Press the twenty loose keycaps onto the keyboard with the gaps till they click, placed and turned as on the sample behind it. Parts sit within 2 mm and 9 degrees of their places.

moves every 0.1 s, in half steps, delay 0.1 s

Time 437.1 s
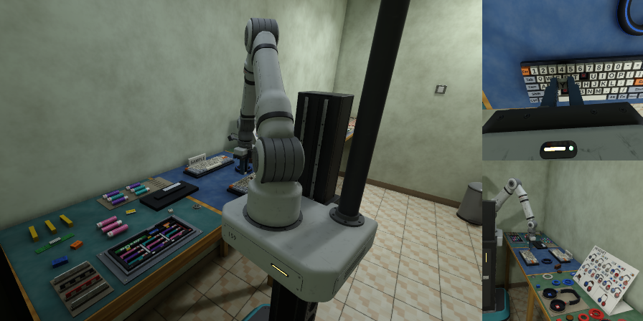C521 R510612509499600500558500581017e517474459

R519544519
R503528505502502499500
R500510500
hold
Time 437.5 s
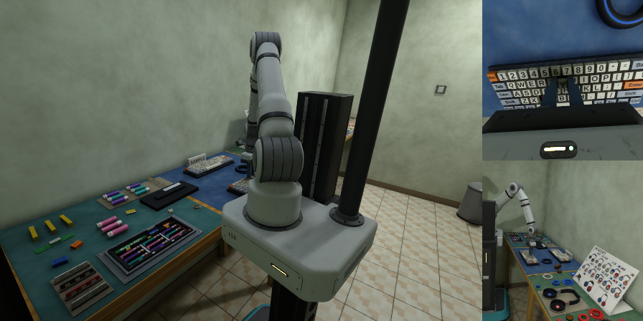C521 R517619515500600499561501579017e520481467

hold
R498500501500498500500
R497502499
R497502499
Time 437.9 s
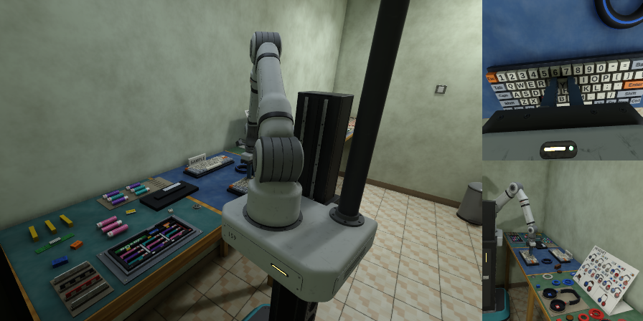C521 R517619515500600500561500579017e520481467

hold
hold
hold
R500500500500500500510
R500500500500500500505
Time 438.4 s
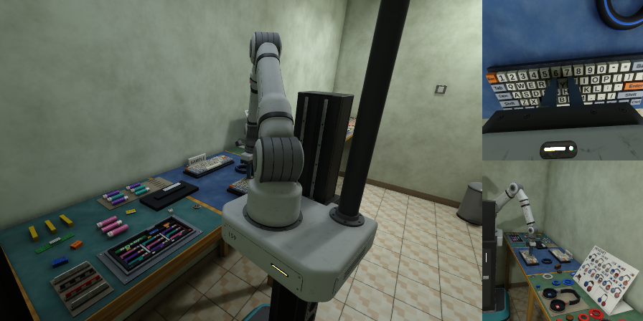C521 R516620515500600500561500580017e520481467

hold
hold
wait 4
R500498500
R500496500500500500484
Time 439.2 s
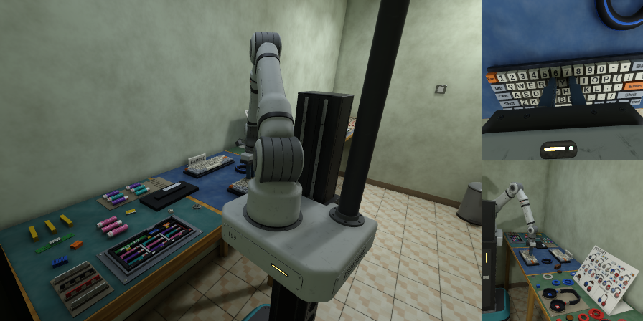C521 R517620515500600500561500580022e520481467

R500496500
hold
hold
hold
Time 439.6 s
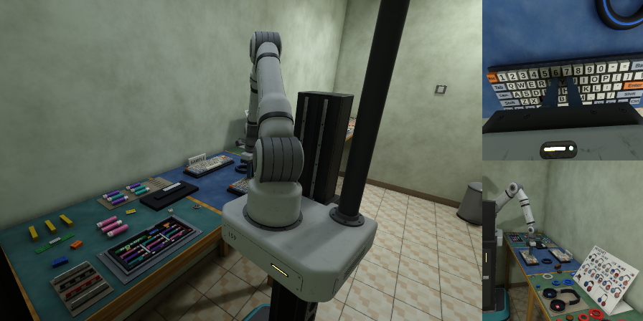C521 R517619515500600500561500580009e520481467

hold
hold
R500506500
R500514500
R499516498
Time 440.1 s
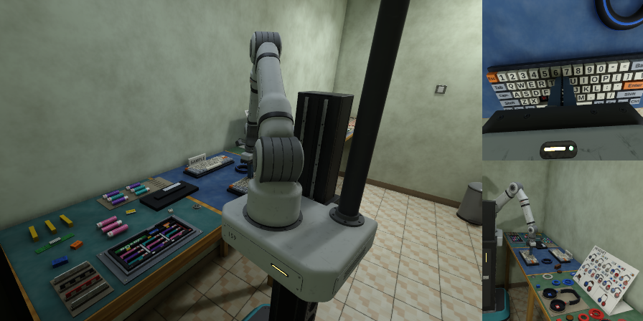C521 R517620515500600500561500580002e520481467

R499518498
R500520500
R500522500
hold
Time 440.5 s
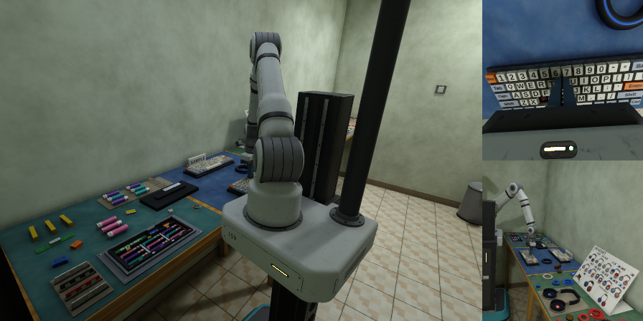C521 R517620515500600501561499580002e520481467

hold
R497500499498500501523
R492474493
R467452472500502500500
R441444447502506499500
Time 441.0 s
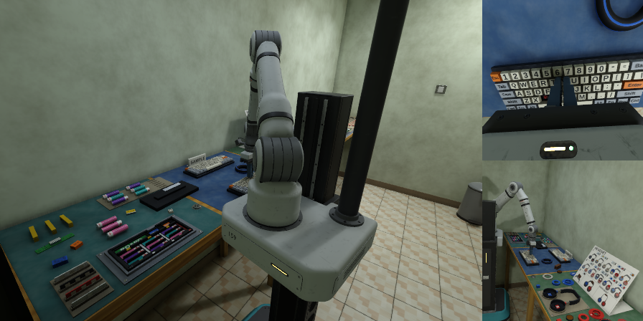C521 R515617514500600500561500579008e520480466

R416466431499510498500
R406488423499512498500
R403500418500512500500
R403500418500512500500
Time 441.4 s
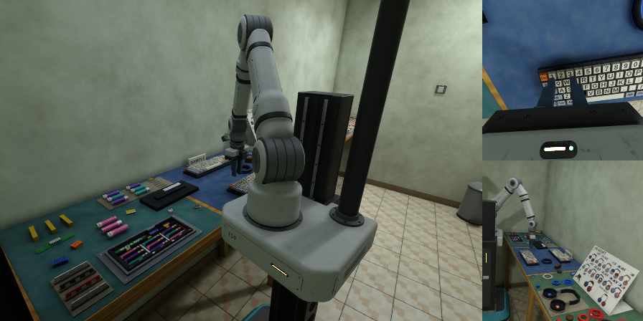C521 R497611500501600500566499575025e511472455

R403500418498514501500
R403500418498514501500
R403500418498514501500
R401500419501512502500
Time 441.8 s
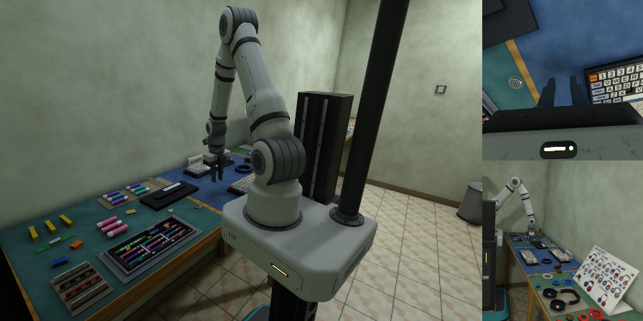C521 R476611482501600500573499568025e498469447

R401500419501512502500
R403500418498514501500
R401500419498514501500
R402504420498512501500
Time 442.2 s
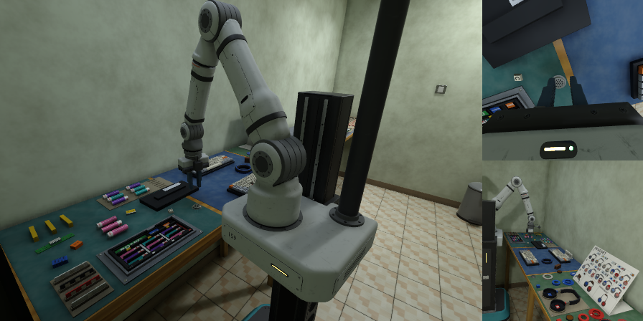C521 R456611465501600500580499561025e486469437

R409514426500512500500
R424528436500510500500
R450538461
R478538484499502503500
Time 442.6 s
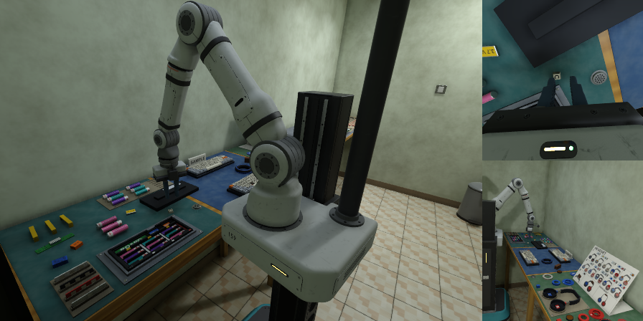C521 R438615451501600501584499555025e473472428

R495524498
hold
R500502500
hold
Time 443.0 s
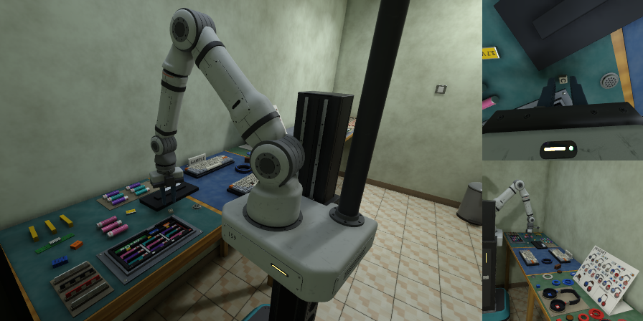C521 R436619450500600500584500554025e469475429

hold
hold
R507516492
R510534485500502500500
R509540486
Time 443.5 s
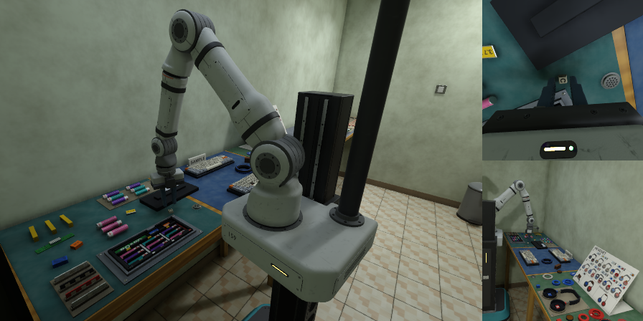C521 R437620450500600500584500554025e468476429

R503534494
R501522497
R500512500
hold
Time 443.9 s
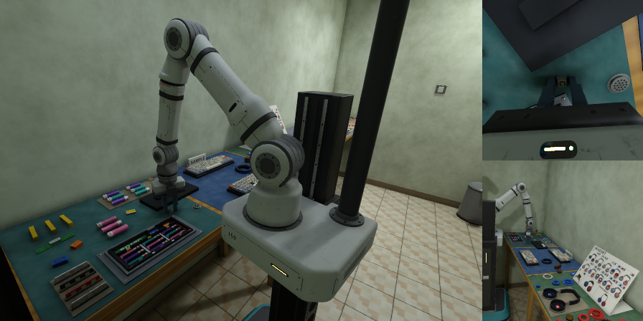C521 R438627448500600500585500553025e464481431

R500500500
R500500500500500500490
hold
hold
hold
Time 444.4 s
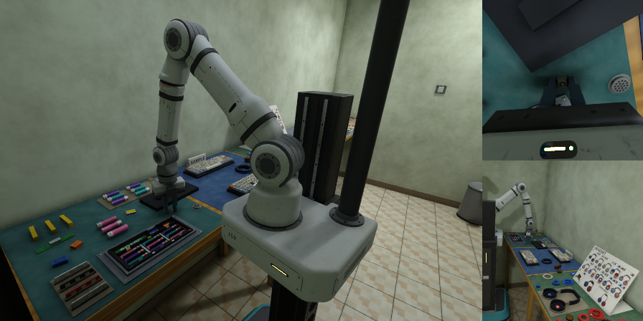C521 R438628448500600500585500553018e464481431

hold
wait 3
R500476500500498500491
R504450503500496500500
R520426512500484500500
